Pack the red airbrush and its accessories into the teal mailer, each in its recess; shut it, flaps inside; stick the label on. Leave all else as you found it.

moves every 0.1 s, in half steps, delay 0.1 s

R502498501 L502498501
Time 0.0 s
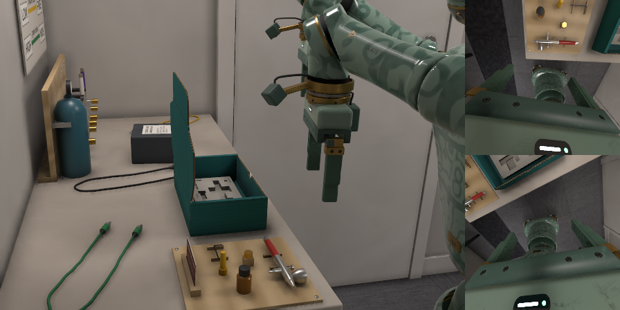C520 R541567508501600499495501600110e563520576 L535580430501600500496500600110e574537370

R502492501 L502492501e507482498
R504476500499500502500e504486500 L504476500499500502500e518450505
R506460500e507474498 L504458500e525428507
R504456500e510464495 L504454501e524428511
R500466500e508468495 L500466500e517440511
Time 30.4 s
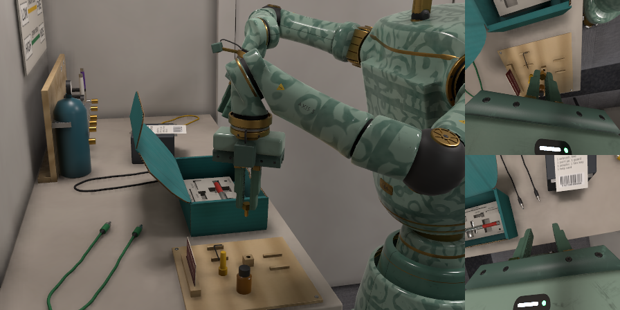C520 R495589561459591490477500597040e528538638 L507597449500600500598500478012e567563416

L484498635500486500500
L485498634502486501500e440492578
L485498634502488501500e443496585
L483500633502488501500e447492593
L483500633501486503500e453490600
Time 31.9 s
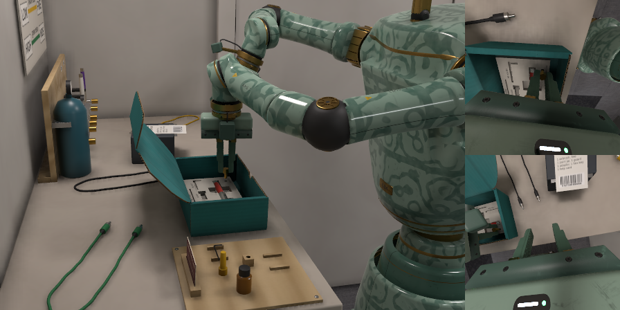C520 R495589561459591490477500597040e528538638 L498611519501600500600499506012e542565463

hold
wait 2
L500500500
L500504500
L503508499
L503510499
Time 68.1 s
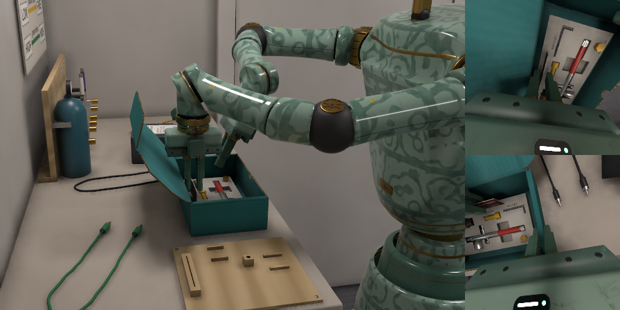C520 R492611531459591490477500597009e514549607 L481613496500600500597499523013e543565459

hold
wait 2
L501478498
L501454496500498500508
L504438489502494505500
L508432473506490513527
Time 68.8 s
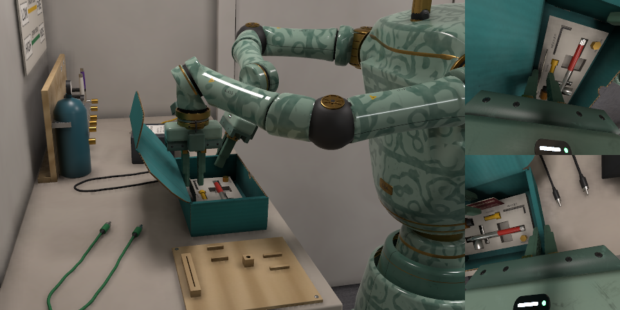C520 R492611531459591490477500597009e514549607 L481608496500600500597500523021e542562459

L515428444511480526500
L520428415518470537522
L513432400520468538500
L497434396517472532500
L469444398510482519500
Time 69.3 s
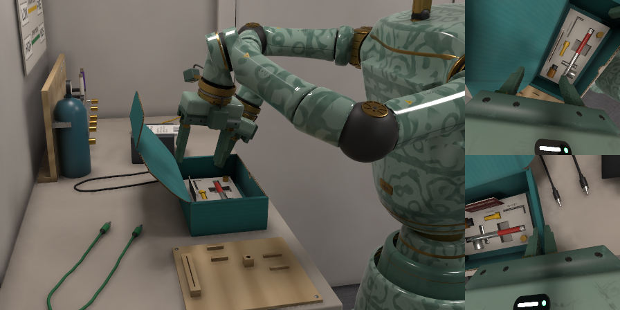C520 R492611531459591490477500597009e514549607 L484589478473596509587520544070e553559432

L443458403505492508500
L435476419
L440494438500500500503
L457516468
L472536494
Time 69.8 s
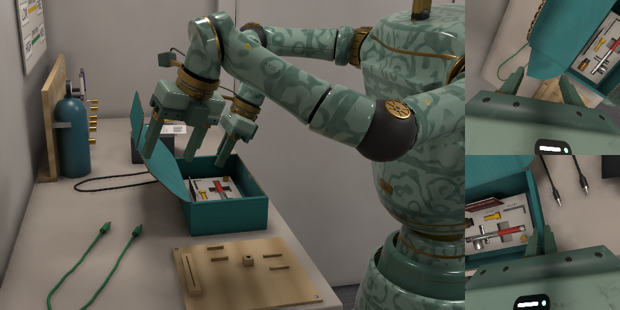C520 R492611531459591490477500597009e514549607 L471580455464593512581525552070e555556429

L483544504
L493540508
L506526511
L520508514503502499487
L534486513510512491500
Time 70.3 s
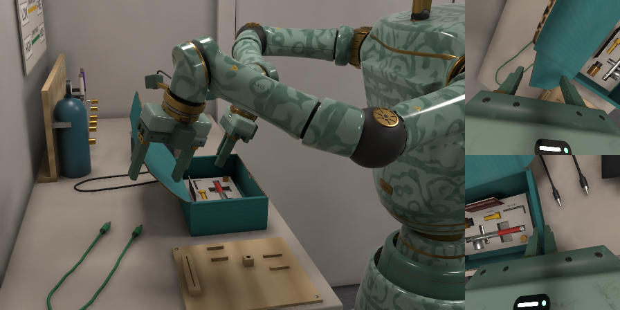C520 R492611531459591490477500597009e514549607 L467589455464593511581525552073e553561431

L541468510517522483463
L547464507522530476500
L548472508522538470481
L539474504519536473500
L528484504512528479485
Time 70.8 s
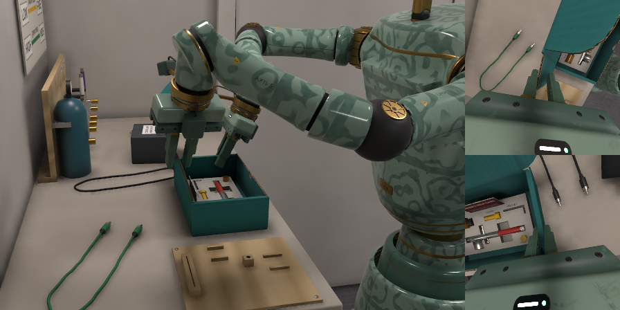C520 R492611531459591490477500597009e514549607 L478583457484594531593504535015e554556430

L516492502
L505496498501504496500
hold
hold
hold
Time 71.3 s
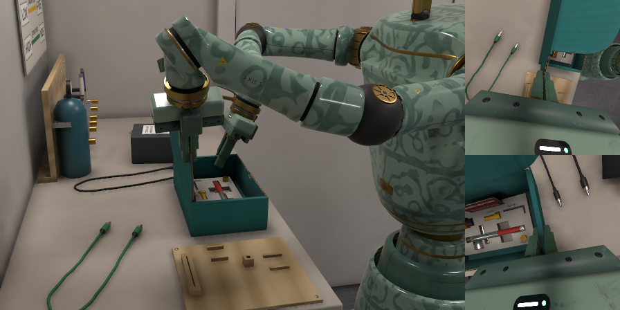C520 R492611531459590490477500597009e514549607 L482581458499592538597492522002e551552433

R501500503500500500521
hold
hold
hold
R508486501500500500507
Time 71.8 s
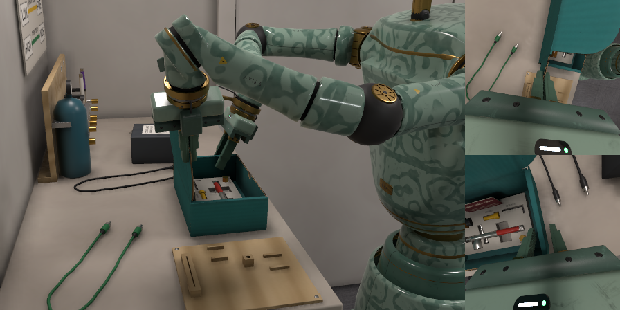C520 R492611531459590490477500597030e514549607 L482581458499592538597492523002e551552433

R516466502
R512440507505486498503
R496420509516462493500
R475410510523442490500
R460408510529426486500
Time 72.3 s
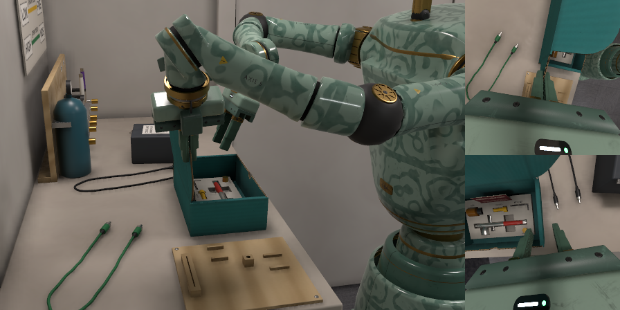C520 R493597532464592489459494591040e515542609 L482581458498592538597492523002e551552433

R451412511529418486500
R446418511525416486500
R441430509512416485505
R434448505496414483500
R430466503481418482507
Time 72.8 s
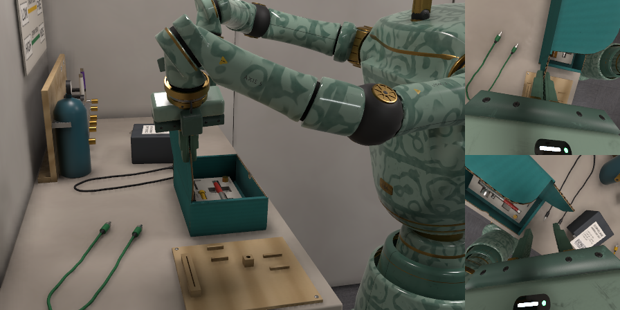C520 R478575535487598486406492534045e515535607 L482581458498592538597492523002e551552433

R434480500472428483500
R445494498473442485495
R468518490480460490500
R487538484489478496496
R498544484496492500500
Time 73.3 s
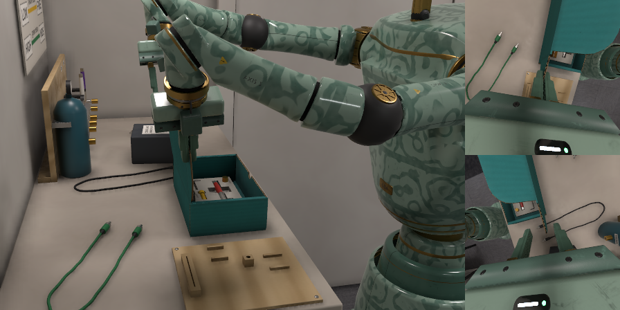C520 R464574534515593466403507479040e513542594 L482581458498592538597492523002e551552433

R503534486499498502460
R505518493
hold
R502500501
hold
hold
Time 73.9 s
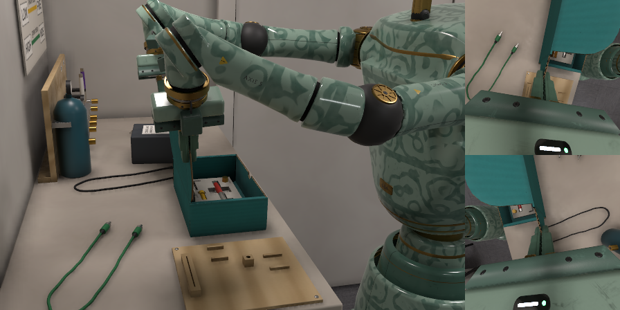C520 R464580532515592465403507477002e512547592 L482581458498592538597492523002e551552433

hold
R508500501502520501500 L507498503497480501500
R516498502501542503500 L513498505497460503500
R525498501502558507500 L520498510496442505500
R530498499502572507500 L525498514495426507500
R534500496499580508500 L530498518496420509500
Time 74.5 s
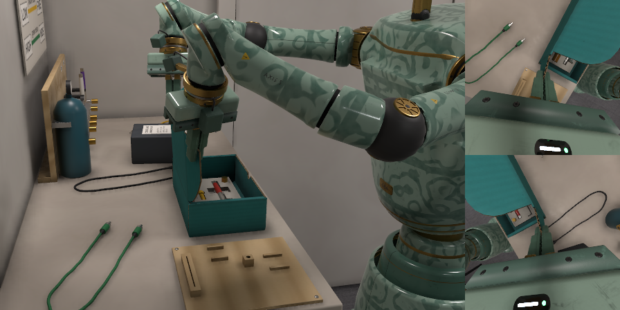C520 R468580532499593464401503511002e513548603 L485581459483593532583496555002e557555425

R537500493496582509500 L530500522498420510500e535504464
R538502491496580511500 L529502526499420513500e524500477
R537504488493580512500 L526504527501418515500
R535508486487580516500e499478487 L523506528503420520500
R536512484483576521500 L525510529504424527500
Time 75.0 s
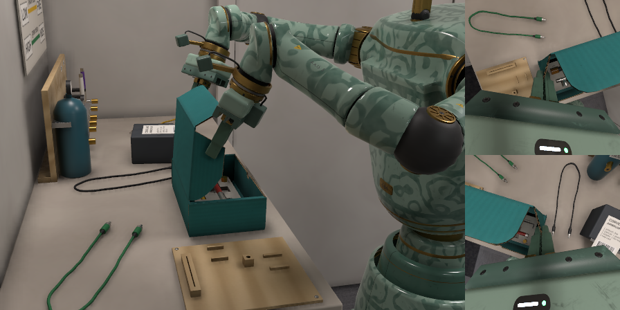C520 R477581529461589474438495578002e516542613 L492582466455589506520504598002e567556415

R539520487478566530500 L530518527505434536500
R543528493474556539500 L534526524505444549500
R542538501475532553500 L536538518499468559500
R538546506480510559500 L536544512491490563500
R531540508485502550500 L532540506489498551500
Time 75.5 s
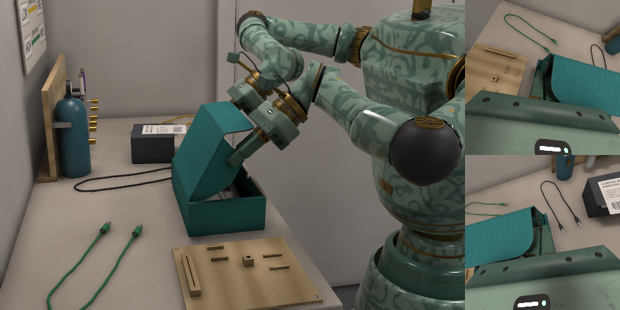C520 R488589528421559484481502598002e514541605 L501589472423560479473498596002e567560416

R522530504489500534500e497566486 L522530504493500536500
R510514502494500517500e500546494 L510516502497500520500
R504504501e501518498 L504506500
R500500500498500499500
hold
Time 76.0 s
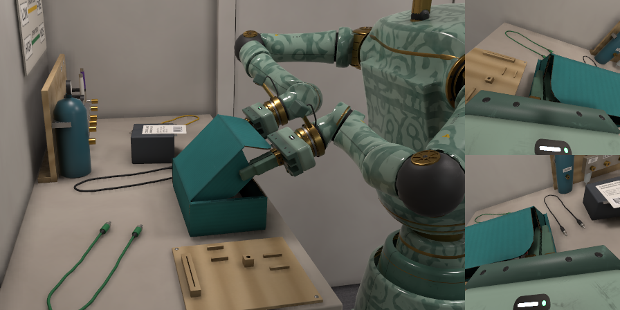C520 R492594528410539481480503598002e513553602 L505594473411539477474497596002e571572416

R502498501
hold
L500500500500500500512
hold
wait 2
L504500500501500498500
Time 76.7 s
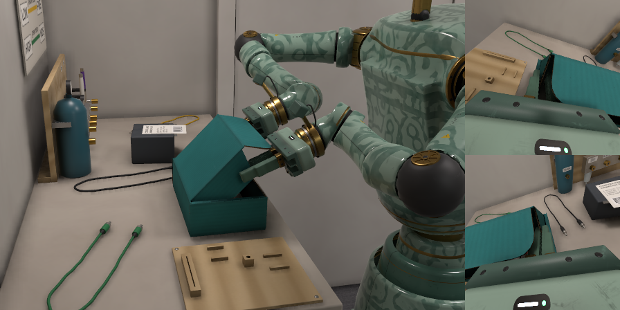C520 R492594528410539481481503598002e513553602 L505595473411539477474497596014e571572416

L520504503502504484500
L536508505502506467500
L545510505505506453503e499466491
L548510499505508444500
L544496476492522443500
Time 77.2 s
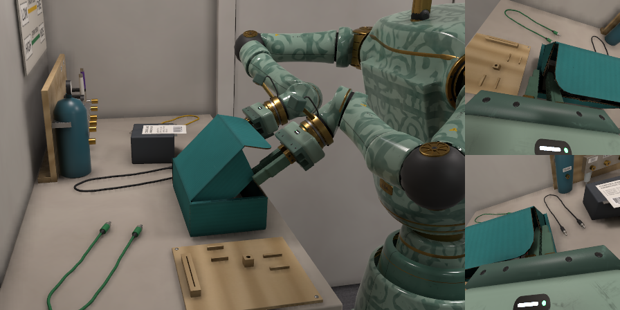C520 R492594528410539481480503598002e513553602 L513597474424563482477501597017e571569414

L534480451476542446500
L522466448469560452500
L513454462468570455503
L506448472467576457500
L502446479466580459519
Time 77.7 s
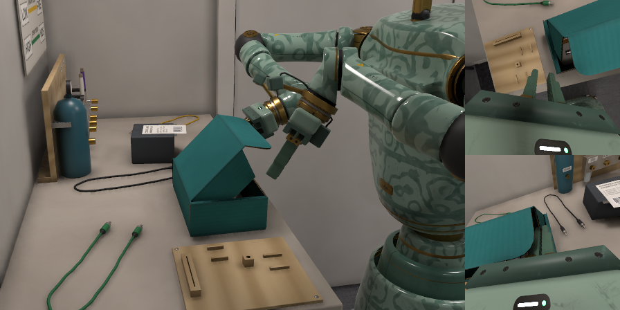C520 R492594528410539481480504598002e513553602 L519589463454588492531525592020e579555406

L491444496469582464500e466466521
L478442517473582470520e448470536
L471448542480578473500
L464458565484570475500
L463480591493544478500
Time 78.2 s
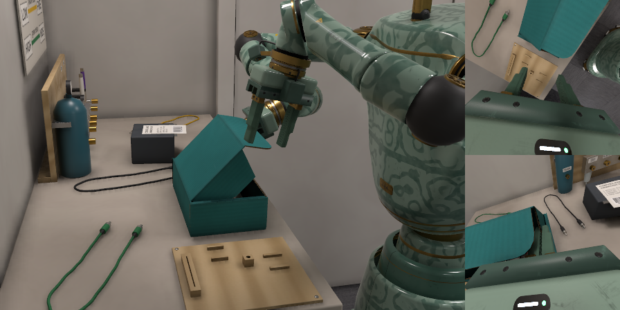C520 R492594528410539481481503598002e513553602 L514575468478598496591522536059e569545413

L466502609500516483500
L471516609501502485500e436496589
L475520598502500488500e446506584
L483524573e464516561
L488526547503498499500
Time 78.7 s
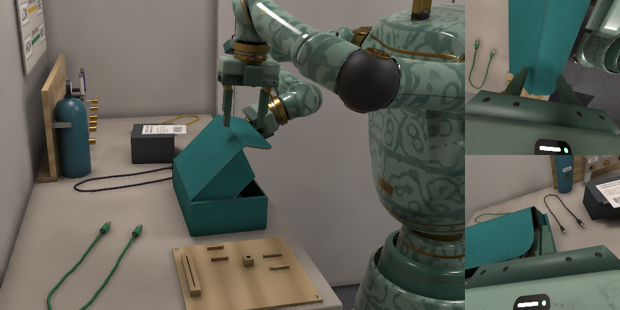C520 R492594528410539481480503598002e513553602 L506577494494600497597506522059e550540437

L490526531
L493522523
L498512512
hold
hold
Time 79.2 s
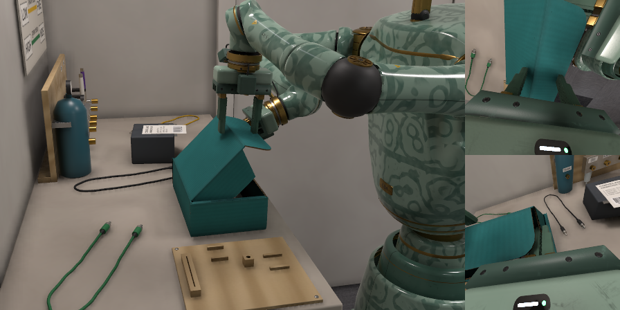C520 R492594528410539481480504598002e513553602 L504582501494600498597506523059e546544444

L502500501
R500498500500500500512
hold
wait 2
R506500500501500498500
R521506506506496483500
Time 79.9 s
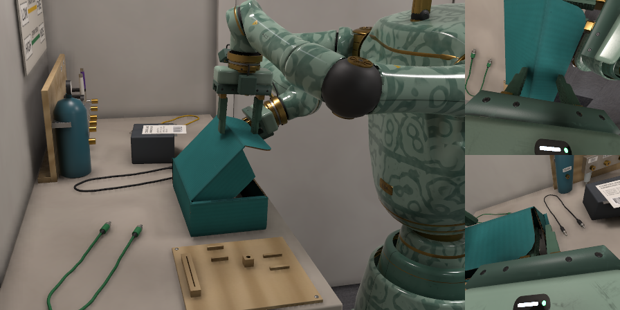C520 R492594528410539481480503598014e513553602 L504582501494600498597506523059e546545444

R538510513516492465503
R544510524521490452500e506452528
R542508531525488445500e510450540
R515496544539468455500e520466570
R487482557549444467500e529478591
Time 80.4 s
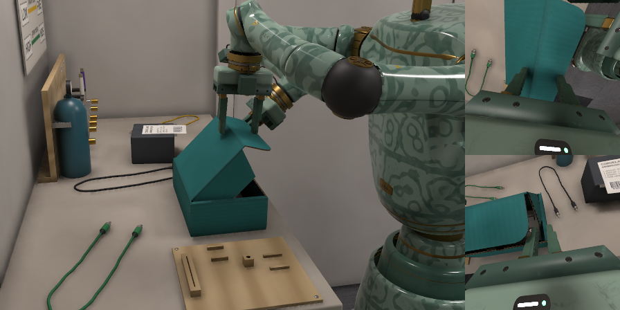C520 R500596533429569483473497596017e514545608 L504582501494600498597506523059e546545444

R463476550547430478500
R451476533543422484500
R443478521541414488500
R439482515539410494508
R435486503531404497500
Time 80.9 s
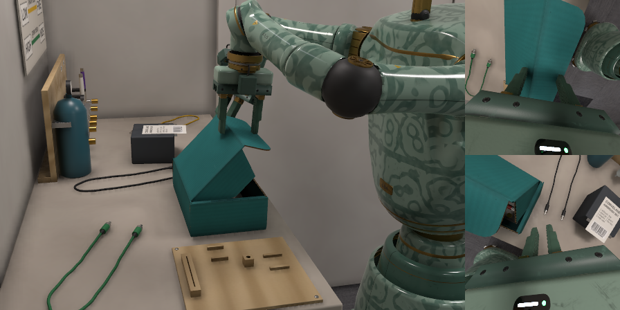C520 R491591544459589480419474552017e520543626 L504582501494600498597506523059e546545444

R433494489523398500510
R430500482518394503500
R430502477516394504506
R435504468513394505500
R443510459510394508500
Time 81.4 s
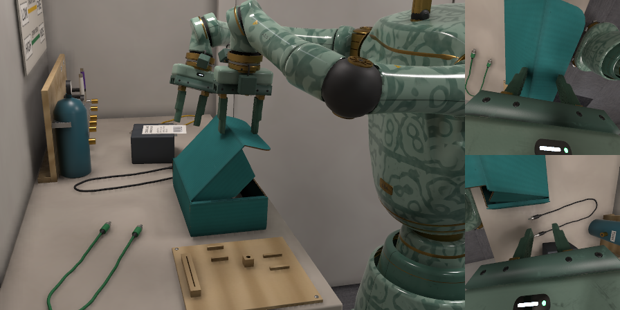C520 R472590541484595472414472458038e517549617 L504582501494600498597506523059e546544444

R459518433504396512500
R482526403498400516500
R498532383492404521500
R507536376488410521500
R511544399490436515500
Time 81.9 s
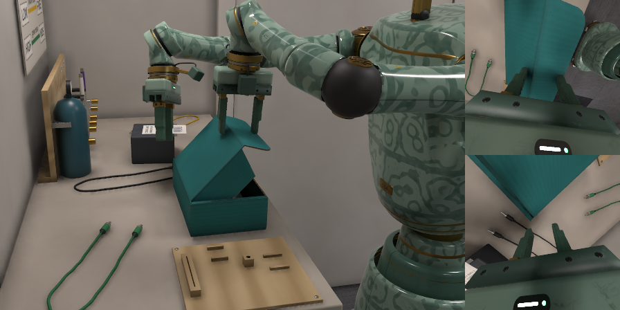C520 R462595520504594466488467406038e513555586 L504582501494600498597506523059e546544444

R515554433496466511500
R517556462499486508500
R518554477
R520538486
R525514497
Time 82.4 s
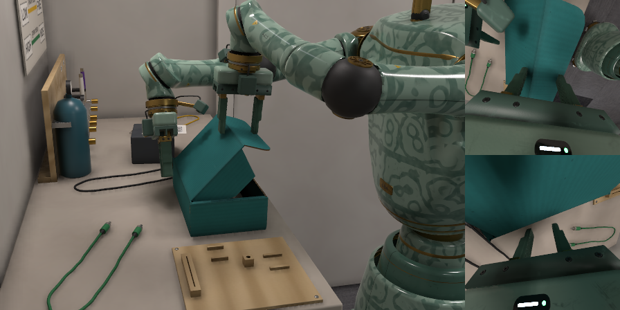C520 R466609503509593464521463410038e516562570 L504582501494600498597506523059e546544444

R520502503
hold
hold
hold
hold
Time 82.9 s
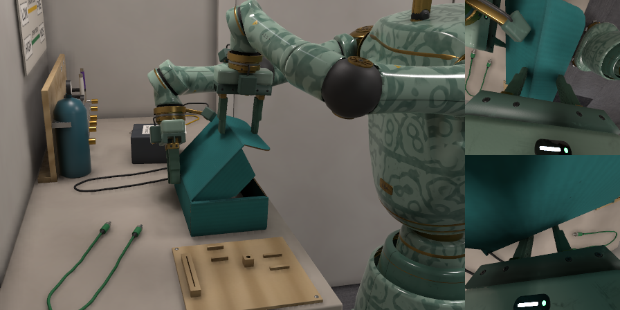C520 R470611503508593464521463410038e516565574 L504582501494600499597506523059e546545444

L494512500498500510500
L488526498495500518500
L488532498495500518500
L486532497497500514500
L484532496499500508500
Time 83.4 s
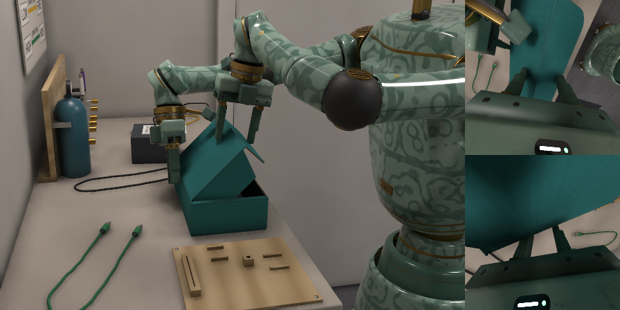C520 R470611503508593464521463410038e516565574 L501588501484599496596517523059e546549443

L487534495499500504500
L493534497498500506500
L498534499497500507500
L504534500497500507500
L508536501
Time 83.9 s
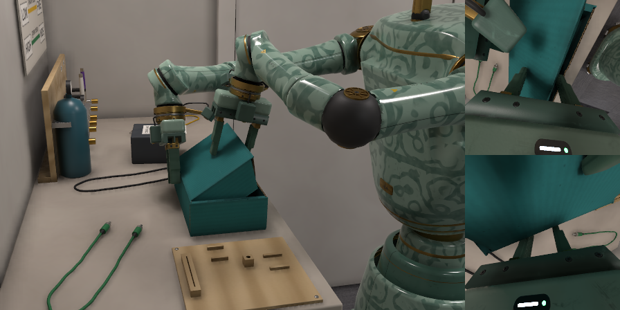C520 R470611503508593464521463410038e516565574 L499596500478597494595523522060e547556443

L513536501503500493500e504530500
L515534501506500479504
L518528503507500471500
L524522505506500468507
L522520504506500474500
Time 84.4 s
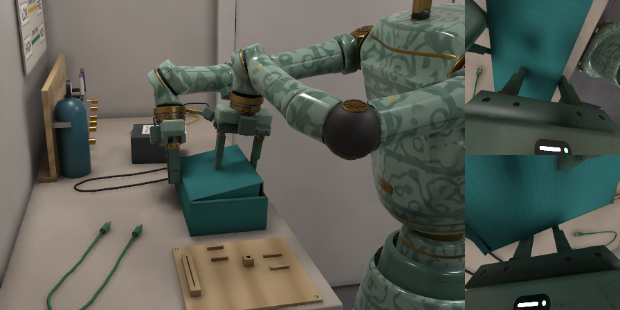C520 R470611503508593464522463410038e516565574 L503603501491600498597509522069e547561443

L514518503503498486500
R502498501
L506504502501500496500
hold
L504502501
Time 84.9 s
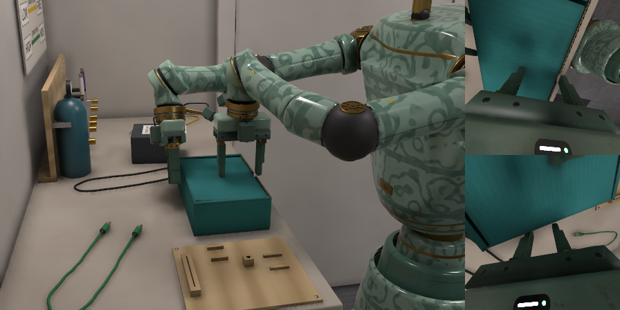C520 R470611503508593464521463410038e516565574 L506606501500600500597500523069e547562444

R499496502 L502498501
R497478507e495484509 L502482501
R493456519500502500500e491474522 L500464500501500498486
R487438538499512504500e488474549 L486456497
R483432560499524508500 L470458495498502499479
R481436587498544516500 L458464492
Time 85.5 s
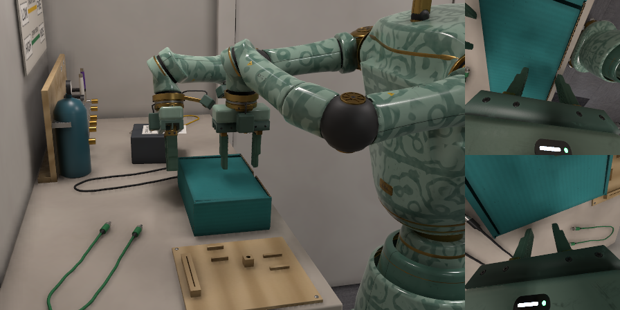C520 R468603507506593463518463409038e514561580 L504600501501600500597499523055e546558444

R482446609498562523500 L449470489500500500479
R486452621494572526500 L444472489
R489458624490574526497 L447474488499502502487
R499472626482576525500 L455476489
R510488628473580526496 L465482491
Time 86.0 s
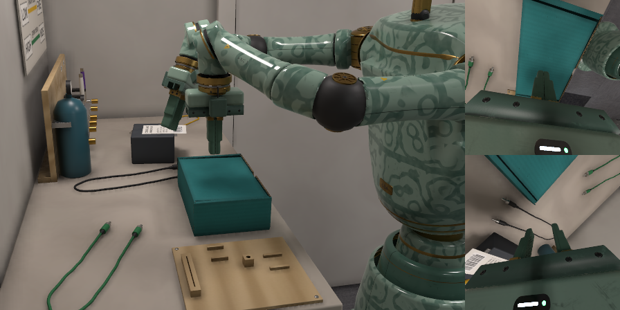C520 R464589536466588467475458413035e516557615 L490592498501600500598499522000e543552452

R521504624464580527500 L481490495
R527514620458578527500
R528520605458570525500
R526522589461560524500
R518520565469546520500
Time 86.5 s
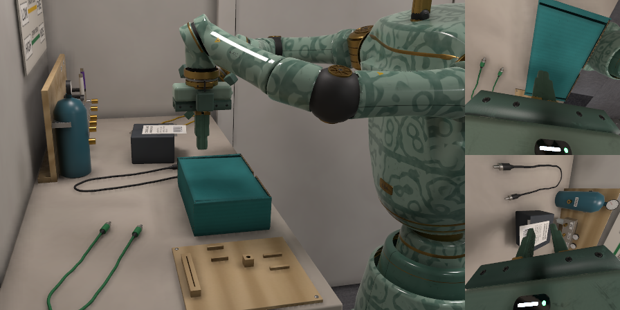C520 R469590569427565481442426466031e535562645 L485590497501600500598499522000e542550456

R512514541478530513500
R507508520489516506500
hold
hold
hold
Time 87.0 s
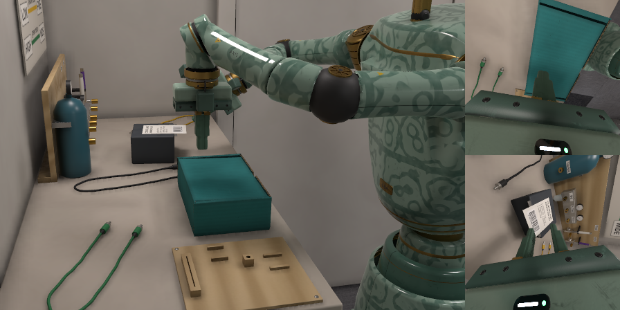C520 R472593579416554491446416494031e542565651 L485590497500600500598500522000e542550455

hold
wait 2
R502512501497502518497
R504526501496502537500
R508536501495502552500
R511536498494500555495e519552495
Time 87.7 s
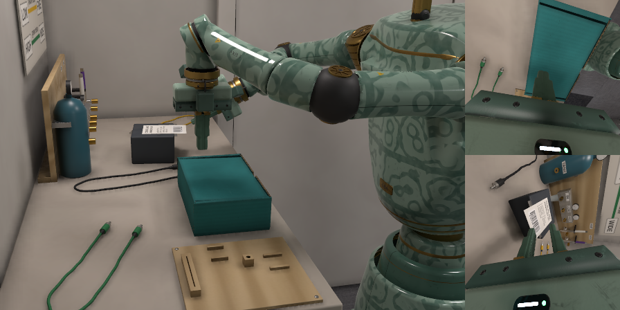C520 R472596579410543491458410496028e544568652 L485590497500600500598500522000e542550455

R500530496495500545500e507544488
R483522494497500531495e496534481
R474514494498500516500
R474506496
R484502498
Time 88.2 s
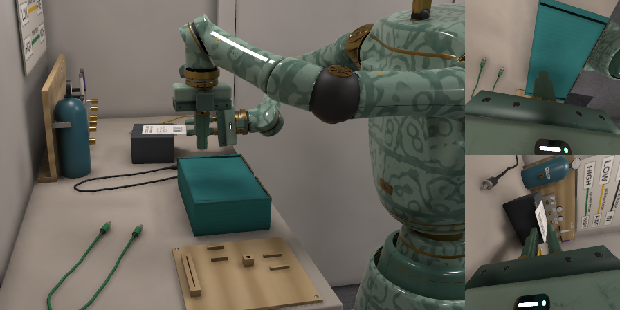C520 R469603578401509490491400499018e545579649 L485590497500600500598500522000e542550456

R496500500501500498482
hold
hold
hold
R504480501
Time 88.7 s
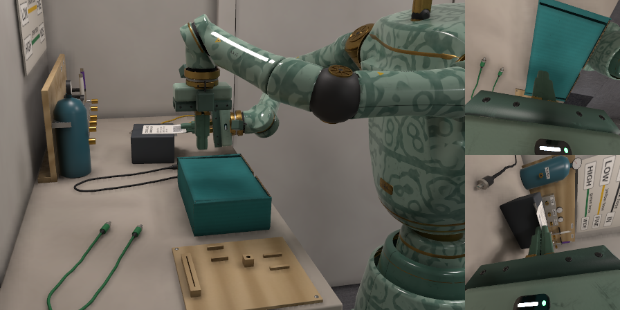C520 R467603578401509490491400499000e544579648 L485590497500600500598500522000e542550456

R509460499
R519448484
R526450461499498502500
R536470430499496502500e471522463
R545488406500494500500e464544439
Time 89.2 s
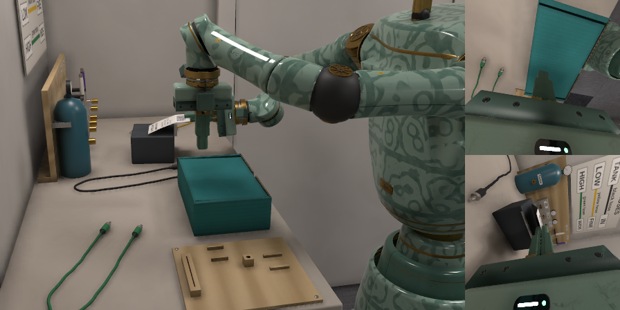C520 R470594574401509490491400499000e543578647 L486590497500600500598500522000e542550456

R551496395500494500500e464560422
R552498394500496500500e468564411
R552496394500494500500e474562402
R552496394499494502500e482558397 L502498501
R550498393499494502500e490552393
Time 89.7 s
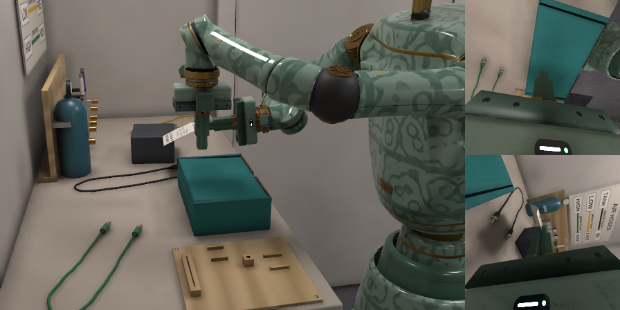C520 R483593546402509484491400498000e534593626 L485590497500600500598500522000e542550456

R552498394500494500500e498544390
R551498395500494500500e504538390
R549498401e511530395
R545500410498496499500e515522405
R541502421e518516419
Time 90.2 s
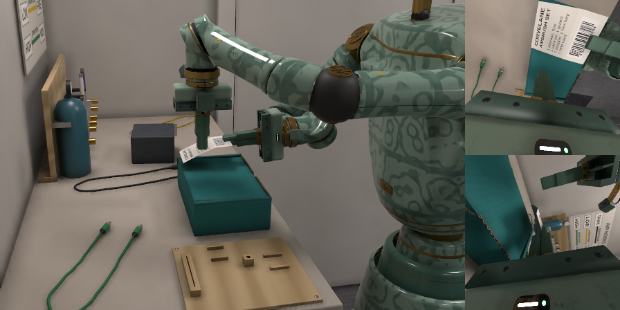C520 R497593517402509480492400498000e534605596 L485590497500600500598500522000e542550456

R531504441
R521504461
R512502479
hold
hold
